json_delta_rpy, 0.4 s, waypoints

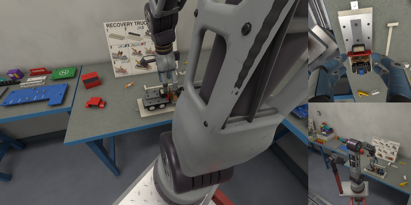R 560 -211 931, -8 -14 -99, 82 -57 1, 58, tips 18 -37 147, 18 37 147, -18 44 147, -18 -43 147. Base. Camera 299 134 1271, 48 -48 -73, -71 -70 0

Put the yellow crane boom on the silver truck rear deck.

{"arm": {"position": {"x": -64.8, "y": -102.1, "z": -19.7}, "rotation": {"roll": 1.3, "pitch": -1.9, "yaw": -21.5}, "grip": 0.51, "thumb": {"thumb_x": 0.0, "thumb_y": -2.6, "thumb_z": 0.0}, "index": {"index_x": 0.0, "index_y": 3.6, "index_z": 0.0}, "middle": {"middle_x": 0.0, "middle_y": -3.8, "middle_z": -0.1}, "ring": {"ring_x": 0.0, "ring_y": 2.5, "ring_z": -0.2}}, "base": {"forward": 0.0, "left": 0.2, "turn_left": 0.0}}
